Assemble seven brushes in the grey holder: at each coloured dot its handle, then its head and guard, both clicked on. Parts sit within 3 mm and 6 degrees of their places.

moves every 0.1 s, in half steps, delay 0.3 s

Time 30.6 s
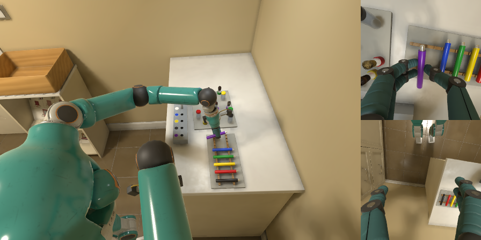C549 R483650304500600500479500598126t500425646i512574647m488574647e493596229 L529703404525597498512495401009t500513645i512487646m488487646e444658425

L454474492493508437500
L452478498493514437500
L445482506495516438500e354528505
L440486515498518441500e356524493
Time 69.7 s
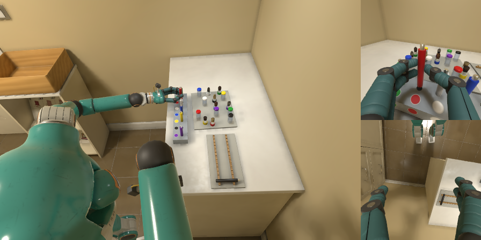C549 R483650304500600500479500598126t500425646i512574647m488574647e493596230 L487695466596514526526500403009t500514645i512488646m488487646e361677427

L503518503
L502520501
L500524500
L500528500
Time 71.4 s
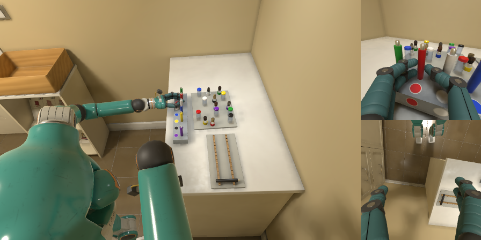C549 R483650304500600500479500598126t500425646i512574647m488574647e493596230 L487705467596513526526500403013t500515645i512486647m488486646e364681425

Lt500501500
Lt500501500m500499500
hold
hold
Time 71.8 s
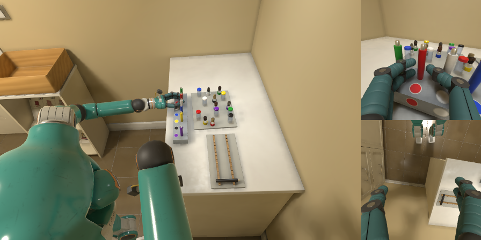C549 R483650304500600500479500598126t500425646i512574647m488574647e493596230 L487705467596513526526500403019t500519645i512482647m488482646e364681425

hold
L500482500
L499454502
L499420502
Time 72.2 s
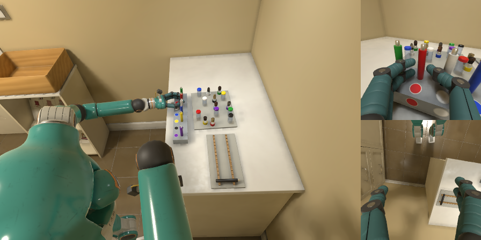C549 R483650304500600500479500598126t500425646i512574647m488574647e493596230 L487705467596513526526500403021t500519645i512482647m488481646e364681425

L497394503
L513406482494498508500e498482512
L534448445486492522500e529526493
L549482418478490532500e559544492
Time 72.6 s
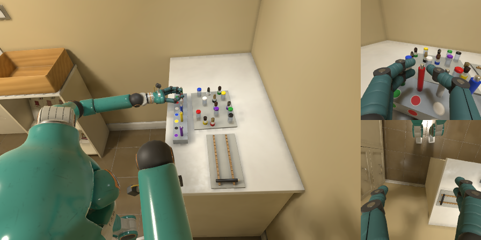C549 R483650304500600500479500598126t500425646i512574647m488574647e493596230 L487692467596513526526500403021t500519645i512482647m488481646e362677427

L552502411475492536500e580528508
L555516408472498539500e590502527
L555518405472506539500e597478537
L552520405472516542500e601464539
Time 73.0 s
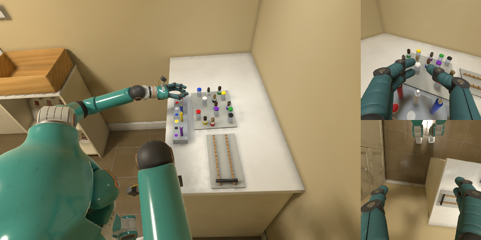C549 R483650303500600500480500598126t500425646i512574647m488574647e493596229 L495683454591532528531493405021t500519645i512482647m488481646e367679427

L551518406474524543500e606458532
L549520405477530546500
L549518405480534546500
L546516405484536544500
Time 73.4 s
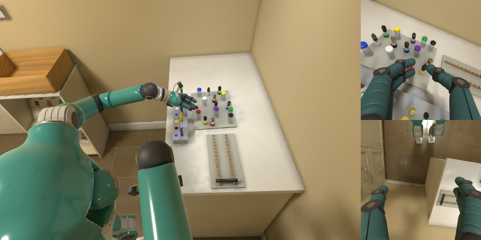C549 R483650304500600500479500598126t500425646i512574647m488574647e493596230 L506688433578562513529483406021t500519645i512482647m488481646e387676434

L546516403489536543500
L544516398495534543500
L544514396499532541500
L544512390505528541500
